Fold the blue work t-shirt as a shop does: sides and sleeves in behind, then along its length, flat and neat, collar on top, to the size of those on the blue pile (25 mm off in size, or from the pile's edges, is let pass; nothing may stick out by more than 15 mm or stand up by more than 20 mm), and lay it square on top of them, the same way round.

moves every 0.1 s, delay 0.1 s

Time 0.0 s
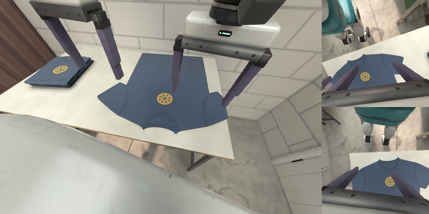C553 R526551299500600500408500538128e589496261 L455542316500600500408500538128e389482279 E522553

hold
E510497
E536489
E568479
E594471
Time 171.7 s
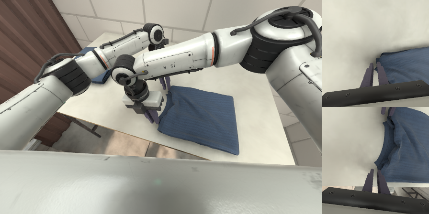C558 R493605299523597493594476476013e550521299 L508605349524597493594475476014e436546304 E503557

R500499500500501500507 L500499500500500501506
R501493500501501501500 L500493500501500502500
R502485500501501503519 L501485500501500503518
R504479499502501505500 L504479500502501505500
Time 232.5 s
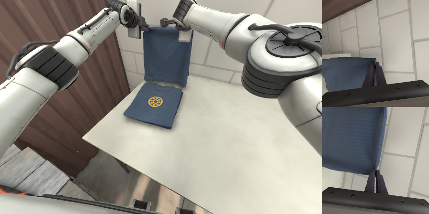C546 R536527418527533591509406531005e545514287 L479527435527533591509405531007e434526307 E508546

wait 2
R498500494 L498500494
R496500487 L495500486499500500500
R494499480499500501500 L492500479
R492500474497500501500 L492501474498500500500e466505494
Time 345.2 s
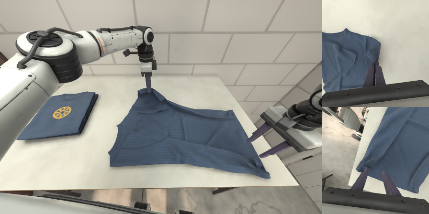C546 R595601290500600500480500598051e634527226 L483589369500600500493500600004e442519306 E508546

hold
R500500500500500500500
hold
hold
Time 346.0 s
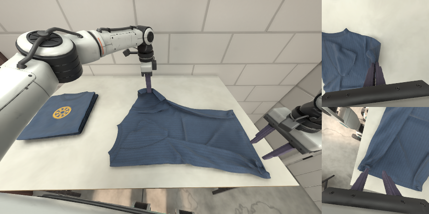C546 R596601290500600500487500599051e634526226 L483589369500600500493500600004e442519306 E508546

R495510499500516500500
R496512499500516500500
R498514499500516500500
R499517500500516500500
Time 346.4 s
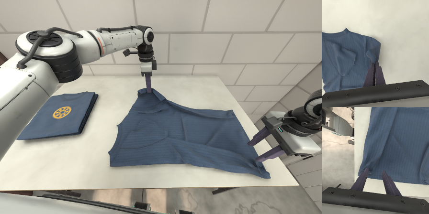C546 R594607289500600500514500599051e634527228 L483589369500600500493500600004e442519306 E508546

R499521500500514500500
R500524500501512500500
R500523500501509500500
R500519500500506500500
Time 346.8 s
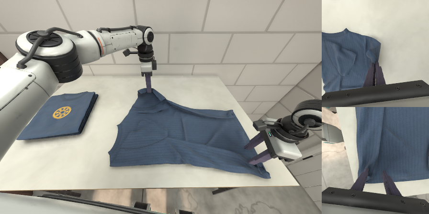C546 R593617289500600500532500595051e634529229 L483589369500600500493500600004e442519306 E508546

R500511500500503500500
hold
hold
hold
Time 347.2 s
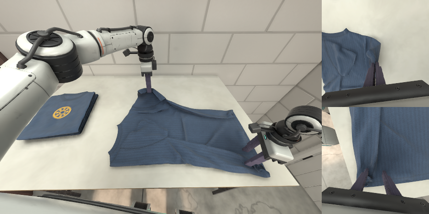C546 R593620289500600500534500594051e634530230 L483589369500600500493500600004e442519306 E508546

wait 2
R500500500500500500493
R499500498
R499500497500500500487
R499500497
R499501496500500500480
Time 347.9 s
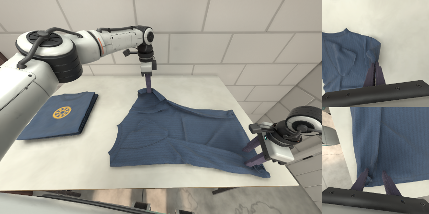C546 R593619289500600500534500594041e634530229 L483589369500600500493500600004e442519306 E508546

R499501496
R499500497500500500494
R499500497
R499500497500500500490
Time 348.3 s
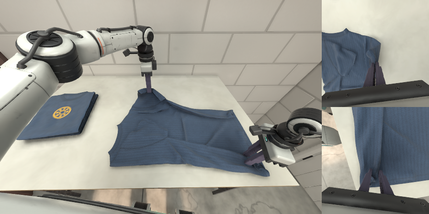C546 R593620287500600500534500594025e634530228 L483589369500600500493500600004e442519306 E508546

R498500496500500500490
R498500496500500500496
R499501496
R499501497
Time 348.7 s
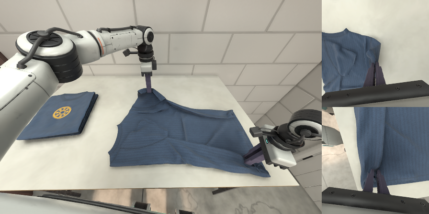C546 R592619286500600500534500594011e634531227 L483589369500600500493500600004e442519306 E508546

R499500498
hold
hold
R500500500500500500494
R500500500500500500494
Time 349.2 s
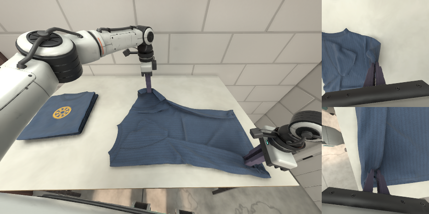C546 R592619285500600500534500594011e635531227 L483589369500600500493500600004e442519306 E508546

R500500500500500500494
hold
R500500500500500500495
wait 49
R501496502500499500500
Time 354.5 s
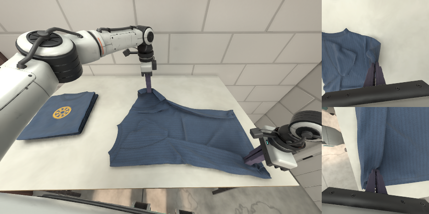C546 R592619285500600500534500594003e635531227 L483589369500600500493500600004e442519306 E508546

R502492504500497500500e499495502
R502488506500496500500
R503487509500495500500
R505491512500494500500
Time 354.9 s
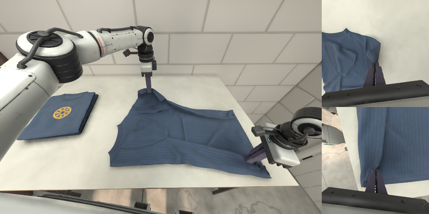C546 R592616287500600500530500595003e634529228 L483590369500600500493500600004e442519306 E508546

R506495515500493499500
R507498516500492499500
R507499517500492500500
R506499519500493500500
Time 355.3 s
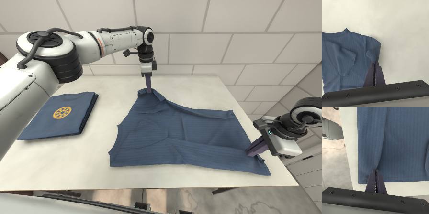C546 R595614293500600500519500598003e633528232 L483590369500600500493500600004e442519306 E508546

R505499519500493500500
R504501519500493500500
R504503518501494500500
R503505517501494500500e495496513
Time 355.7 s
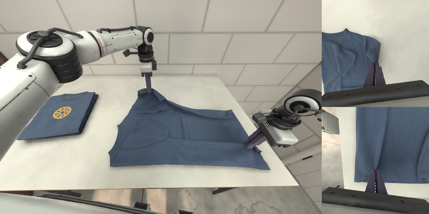C546 R597614302500600500509500600003e631528238 L483590369500600500493500600004e442519306 E508546

R503507516500494500500e494496515
R502506514500496499500e495501513
R501505509500497500500e497503508
R501503504501498500500
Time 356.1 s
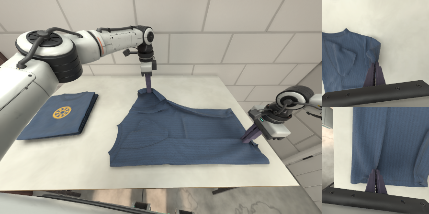C546 R598616308500600500502500600003e629527244 L483589369500600500493500600004e442519306 E508546

hold
hold
hold
hold
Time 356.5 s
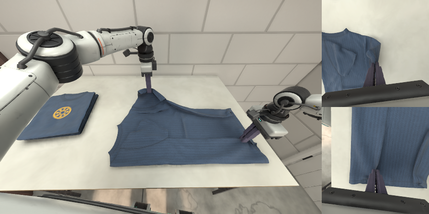C546 R598617309500600500500500600003e629528244 L483590369500600500493500600004e442519306 E508546

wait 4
R500501502
R500501504499499500500
R500501505
R500501505500499501500
hold
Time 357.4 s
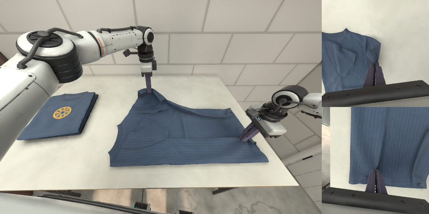C546 R598617310500600499500501600003e628528245 L483590369500600500493500600004e442519306 E508546

R500501501500499500500
hold
R500500500
hold
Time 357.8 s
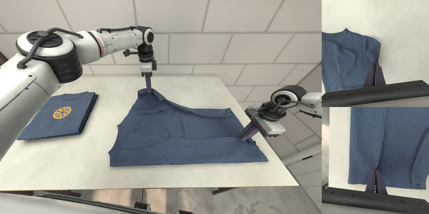C546 R598618311500600499498501600003e628528246 L483590369500600500493500600004e442519306 E508546

R500500500500500500515
R500500500
hold
hold
hold
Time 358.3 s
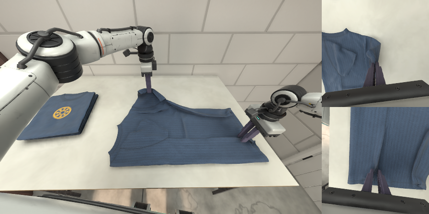C546 R598618311500600499498501600018e628528246 L483590369500600500493500600004e442519306 E508546

hold
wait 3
R505500504
R511500507501500500500
R519501507
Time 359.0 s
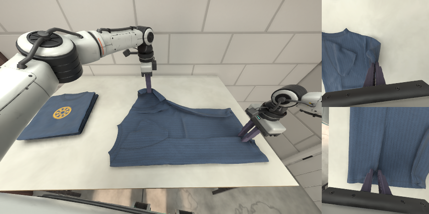C546 R601618312500600500498500600018e628528246 L483590369500600500493500600004e442519306 E508546

R527501505
R530500503500499500500
R528499503500499500504
R519496506
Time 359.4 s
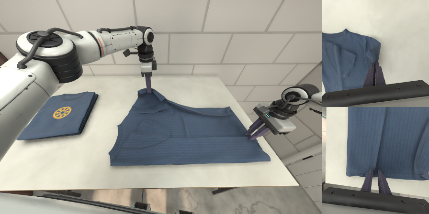C546 R612618314499600500497500600018e629529244 L483590369500600500493500600004e442519306 E508546

R509491509500500499511
R503482513
R501475515500500500504
R500479516500499500500
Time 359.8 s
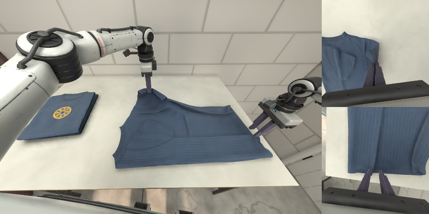C546 R615611319500600500497500600033e628527247 L483590369500600500493500600004e442519306 E508546

R499488517500499499504e492494514
R496493519e490495517
R492494519500499500505e489496518
R489494520
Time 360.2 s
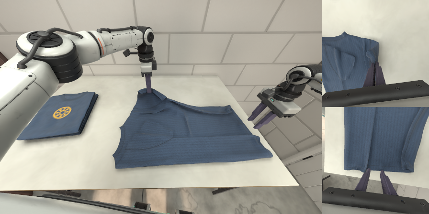C546 R613606327500600500496500600042e624525254 L483590369500600500493500600004e442519306 E508546

R487495521500499500504
R483496522
R480496523501499500504
R478497524
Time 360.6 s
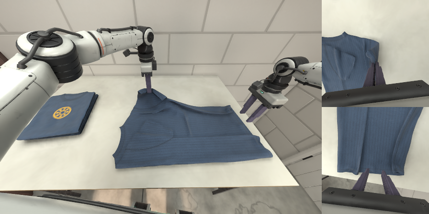C546 R607604335500600500495500600050e619525261 L483590369500600500493500600004e442519306 E508546

R478499524
R481500521500499500500
R485499515
R492500507
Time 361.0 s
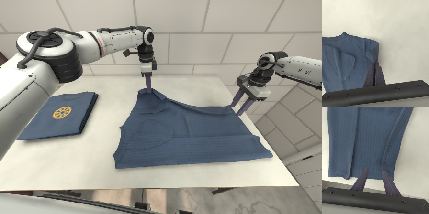C546 R598604345500600500494500600050e608526272 L483590369500600500493500600004e442519306 E508546

R498500502501500500503
hold
hold
hold
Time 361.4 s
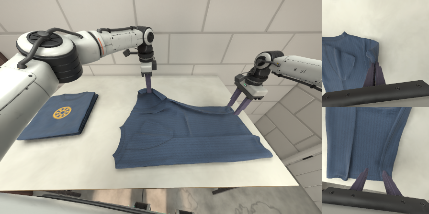C546 R597604346500600501494499600053e608526272 L483590369500600500493500600004e442519306 E508546

hold
R502504505499502500500
R503509511499505499500
R503515513500508499500
R504520511500509499500
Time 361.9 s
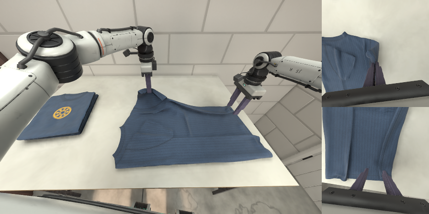C546 R598606349500600500499500600053e603529276 L483590369500600500493500600004e442519306 E508546

R503524507500506500500
R501525503
R500522501
R500516500
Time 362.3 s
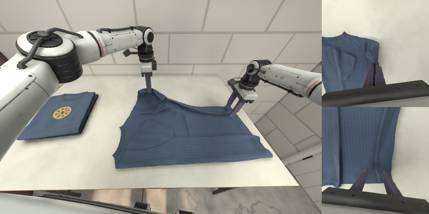C546 R599617351500600499506501600053e600535278 L483590369500600500493500600004e442519306 E508546

R500509500
hold
hold
hold
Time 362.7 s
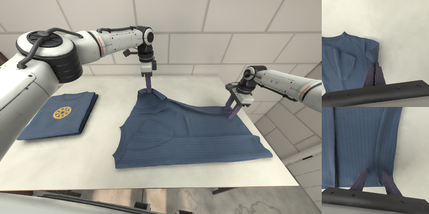C546 R599620352500600500506500600053e600536279 L483590369500600500493500600004e442519306 E508546

R501500500500500500493
R501500501
R500500503500500500486
R499500504
R500500504500500500493
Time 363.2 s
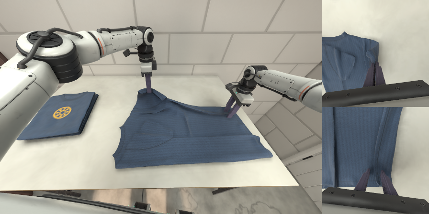C546 R599620352500600500506500600039e598536279 L483590369500600500493500600004e442519306 E508546

R500500504
R500500504500500500494
R500500504
R500500504500500500490
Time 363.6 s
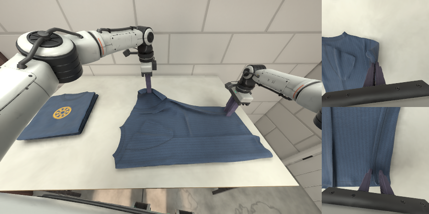C546 R599620354500600500506500600026e595537281 L483590369500600500493500600004e442519306 E508546

R500500504500500500490
R500501504500500500494
R500501504
R500500504
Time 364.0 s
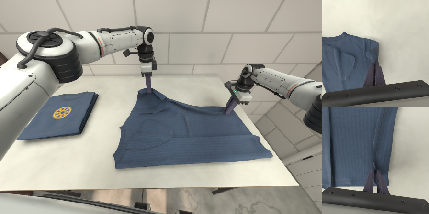C546 R599620356500600500506500600010e591539283 L483590369500600500493500600004e442519306 E508546

hold
hold
hold
R501500500500500499495
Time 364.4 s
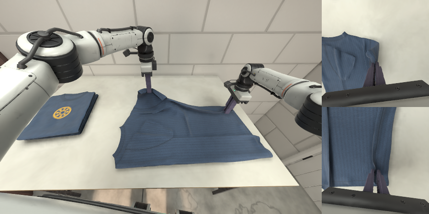C546 R599620357500600500506500600010e590539283 L483590369500600500493500600004e442519306 E508546

R501500500500500500495
R500500500500500500495
hold
hold
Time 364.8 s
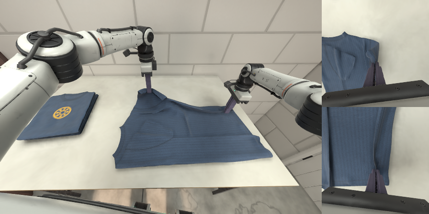C546 R599620357501600500506500600003e590539283 L483590369500600500493500600004e442519306 E508546

hold
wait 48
R500495500 L502497496
R500488500500499500500 L505493490
R501481498 L507490484500499500500
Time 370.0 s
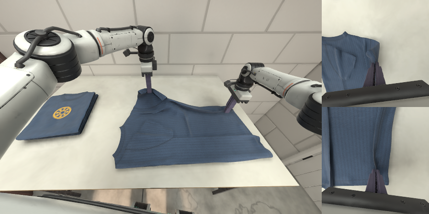C546 R599618357501600500505500600003e590538283 L484589368500600500493500600004e441519306 E508546

R501479497501499501500 L508489479500498500500
R501479495501498501500 L507489476500497500500
R501480493500498500500 L505491475499497500500e486485495
R501482491499498500500 L503493474499497500500
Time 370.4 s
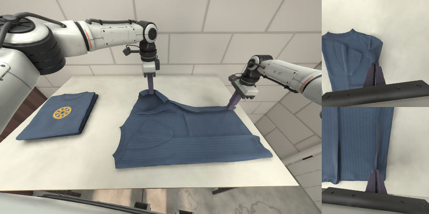C546 R600608355500600501503499600003e598531280 L487584357500600501489499599004e433511304 E508546

R501485489 L503494473499496500500
R501490488500499500500 L503496473499496500500
R501495488500498500500e514491490 L502498473499497500500
R501498488e513492489 L502502474500497500500
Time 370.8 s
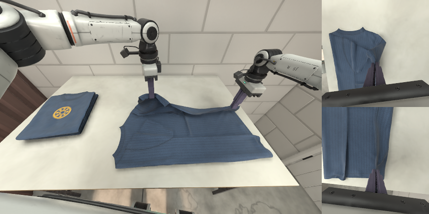C546 R600603350500600500500500600003e604527275 L488582345500600500483500599004e427507302 E508546

R501500487 L502505474500497500500
R500501487500499501500 L502507473499497500500
R500502486 L503508474499497500500e493496497
R501501486499499500500 L502510475499497500500e495496497
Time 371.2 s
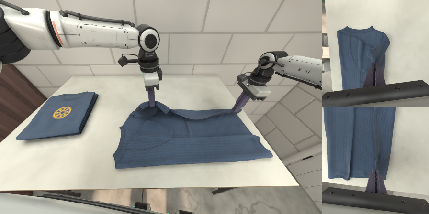C546 R600604344500600500499500600003e611525270 L489585334500600500478500598004e423505301 E508546

R501501486499499500500 L502511475499497500500
R501502486500498500500 L501512475500497500500
R500502487 L502512476500497500500
R501503487500499500500 L502513477500497500500
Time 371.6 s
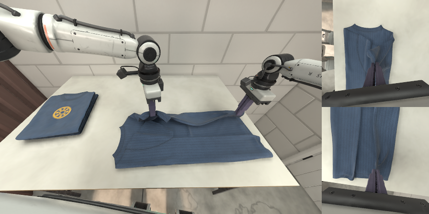C546 R600604338500600500497500600003e615524265 L490590323500600501474499596004e421505300 E508546

R501505488 L501515478499497500500
R501508488499499500500 L501517479499497500500e500502501
R501509489499498500500 L501518479499497500500e502500501
R501511489500498500500 L501519480500497500500
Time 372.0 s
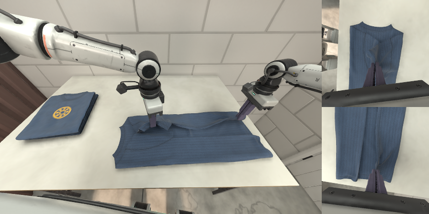C546 R601608333500600500495500600003e618525261 L490597313500600500469500595004e421505300 E508546

R501512489 L501520481
R501512490500499500500 L501521482500499500500
R501512492 L501522484
R500513494 L501523490
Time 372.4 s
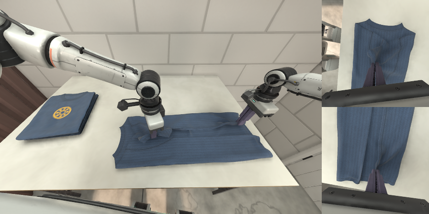C546 R601613328500600500493500600003e621527258 L491607306499600500467500594004e423508302 E508546

R500513495 L501523496500499499500
R500510497 L500521501
R500506499 L500515503500500500500e505505502
R500503500 L500507503e504501501
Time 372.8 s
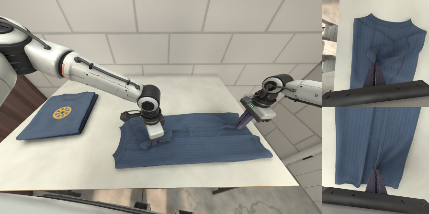C546 R601617327500600500493500600003e622528258 L491615305500600500467500594004e425513304 E508546

L500502501
R500500500 L500500500
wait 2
R501500498 L500500498
R502500496 L500500496
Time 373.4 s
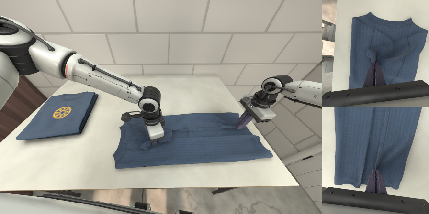C546 R601618327500600500493500600003e622529257 L491616305500600500467500594004e425513304 E508546

R502500495 L500500495
R502500495 L500500495500499500500
R502500495 L500500495
R502500495 L500500495
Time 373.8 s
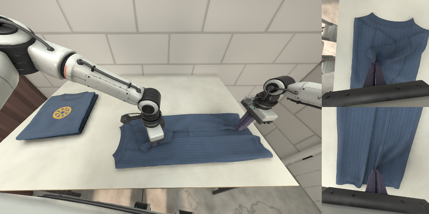C546 R602618325500600500493500600003e623529255 L491616303500600500466500594004e425513304 E508546

R502500497
L500500499
R500500500
hold
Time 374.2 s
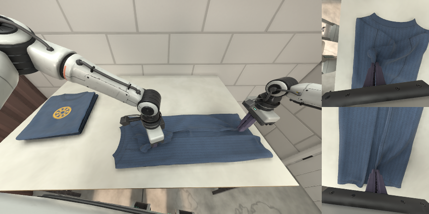C546 R603618324500600500493500600003e624529255 L491616302500600500466500594004e425512304 E508546

R500500500500500500523 L500500500500500500522
hold
hold
hold
hold
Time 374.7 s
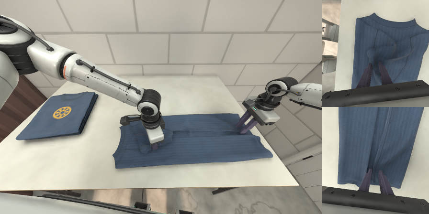C546 R603618324500600500493500600026e624529255 L491616302500600500466500594026e425513304 E508546

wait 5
R500497494500500501503 L502497495500500500503
R500493489500500501508 L503491491500500499508
R500483490 L503481492500501499500
R500475494500501500512e503487493 L501473496500503500512
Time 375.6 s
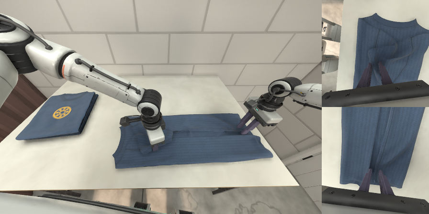C546 R603615321499600500493500600033e626527251 L492613300501600500466500594026e424510303 E508546

R499471496 L501470499500505501500
R499470496500500500504 L501471500500506500503
R498471496 L503472504500507500500e496486494
R496471496499501500503 L505473508500508500504e500488495
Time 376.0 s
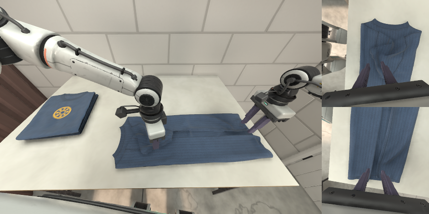C546 R603603319499600501494499600042e627522248 L492600300501600500474500596041e422504300 E508546

R495472496499502500500 L507474512500509500500e502492497
R493472496500501500504 L508474516500509500503e503494498
R491472497500501500500 L509475520500509500500e506495499
R491473497 L510477522500509500500
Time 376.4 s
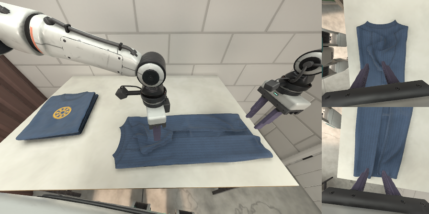C546 R600590317500600501496499600049e627518246 L496589305501600500487500599048e423501299 E508546

R492478498499501500500 L509482519500507500500
R493485498 L507488514500505500500
R496492499 L503494508
L501499503500501500503
